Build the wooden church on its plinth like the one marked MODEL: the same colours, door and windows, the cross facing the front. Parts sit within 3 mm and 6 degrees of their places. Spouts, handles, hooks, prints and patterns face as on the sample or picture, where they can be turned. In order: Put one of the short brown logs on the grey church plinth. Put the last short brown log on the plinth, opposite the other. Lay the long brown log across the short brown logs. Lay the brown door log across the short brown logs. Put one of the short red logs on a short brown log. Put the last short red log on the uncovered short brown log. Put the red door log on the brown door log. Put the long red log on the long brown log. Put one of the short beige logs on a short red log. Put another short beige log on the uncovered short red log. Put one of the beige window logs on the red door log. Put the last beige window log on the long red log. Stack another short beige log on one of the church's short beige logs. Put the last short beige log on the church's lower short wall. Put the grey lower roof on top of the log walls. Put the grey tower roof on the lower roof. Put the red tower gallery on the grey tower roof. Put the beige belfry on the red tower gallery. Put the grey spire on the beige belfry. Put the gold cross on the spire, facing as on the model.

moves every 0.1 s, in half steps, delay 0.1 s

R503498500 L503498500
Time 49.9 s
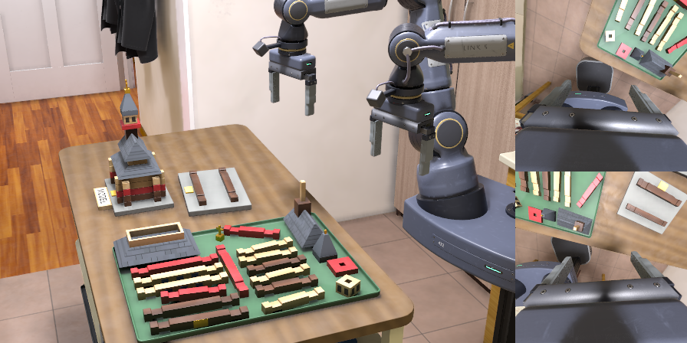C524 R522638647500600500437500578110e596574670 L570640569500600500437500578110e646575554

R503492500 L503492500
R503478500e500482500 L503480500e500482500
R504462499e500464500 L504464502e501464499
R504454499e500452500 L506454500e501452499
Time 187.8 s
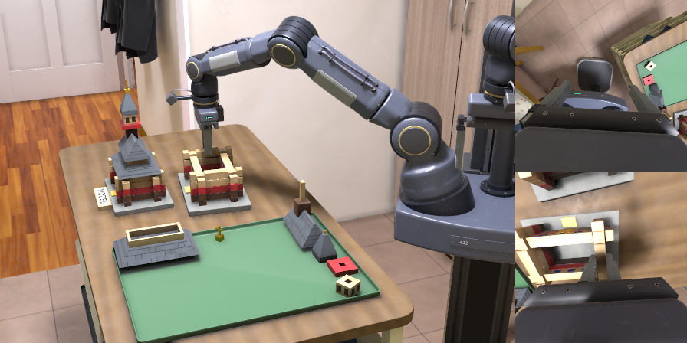C524 R468685692500600500479500598018e523598643 L606630540500600500403500525110e677565574

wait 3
R503500500
hold
hold
R503500500500500500510
hold
hold
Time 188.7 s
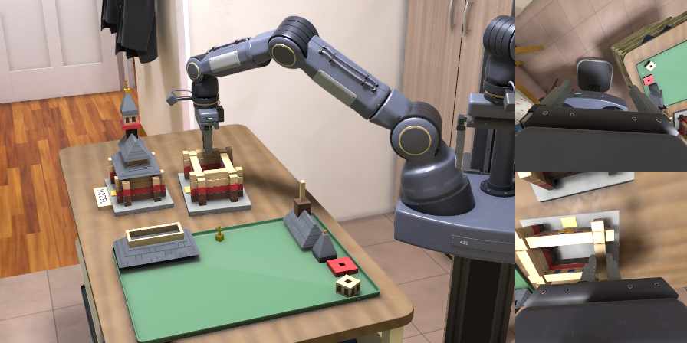C524 R468685692500600500479500598019e523598643 L606630540500600500403500525110e677565574

hold
R501498501
hold
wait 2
R501486499
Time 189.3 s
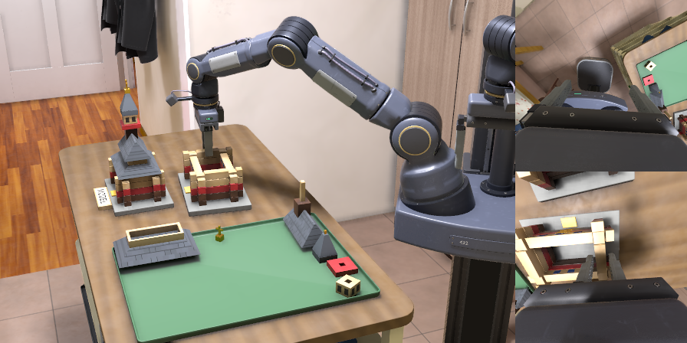C524 R468685692500600500479500598028e522598643 L606630540500600500403500525110e677565574

R500472492500500500535
R494460467
R488460437500498500500
R481468411
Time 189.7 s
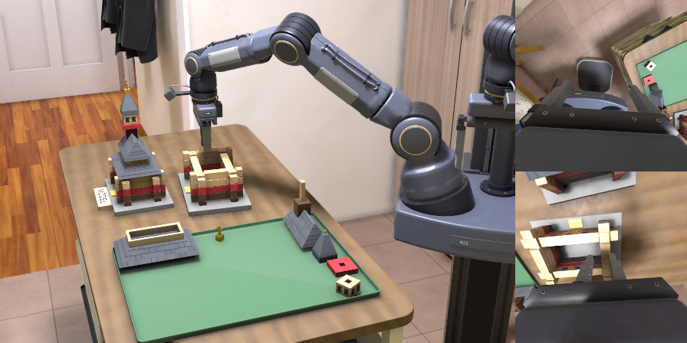C524 R466679685500600500478500598044e525594639 L606630540500600500403500525110e677565574

R477478399500498500500
R473484389500496500500
R476490391
R476494391
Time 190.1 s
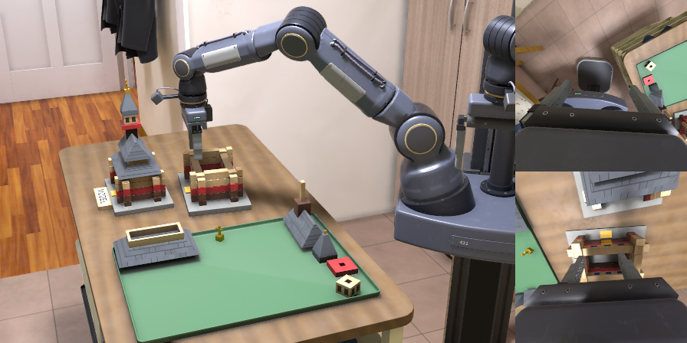C524 R461675663500600501476499597063e527590630 L606630540500600500403500525110e677565574

R476496391497498500500
R473498391497496500500
R475502390500496500500
R475506390500496500500
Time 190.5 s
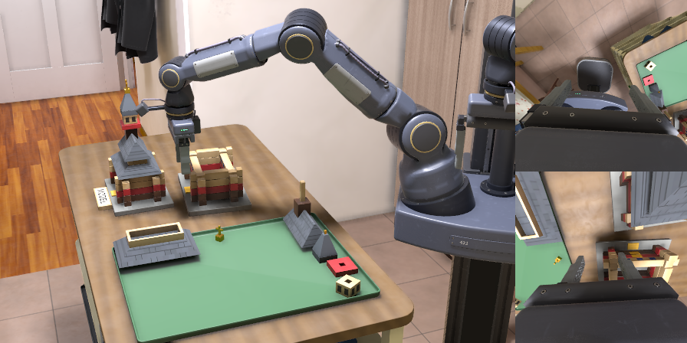C524 R455676640500600500474500597063e526590622 L606630540500600500403500525110e677565574

R476506394
R476510391499498501500
R475512390499498501500
R476518391500496500500
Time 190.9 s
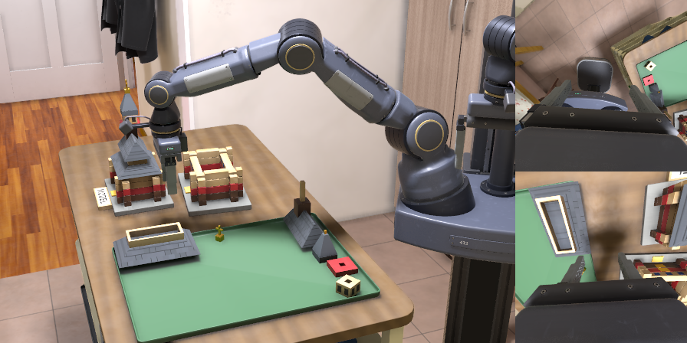C524 R449678618500600500473500596063e524595613 L606630540500600500403500525110e677565574

R476524394
R480534410
R486538434499498501500
R493536463
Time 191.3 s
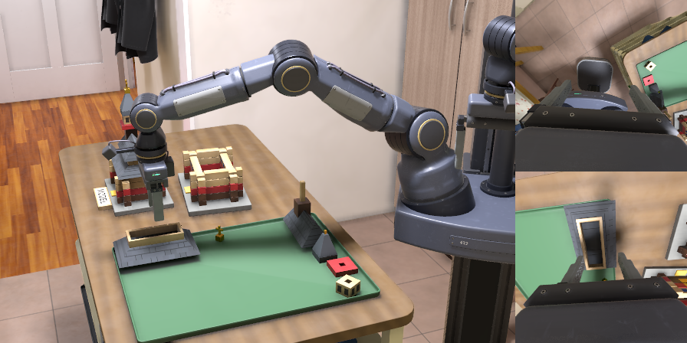C524 R444685599500600500471500596063e519604605 L606631540500600500403500525110e677565574

R498528489
R501514501
hold
hold
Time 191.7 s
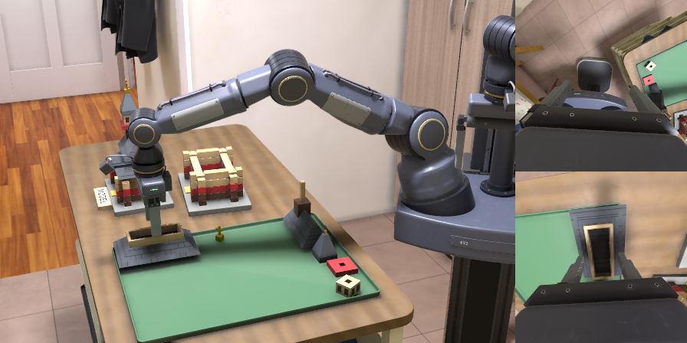C524 R444689597500600500471500596063e518606604 L606630540500600500403500525110e677565574

hold
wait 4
R504504502
R504512502
R504522502
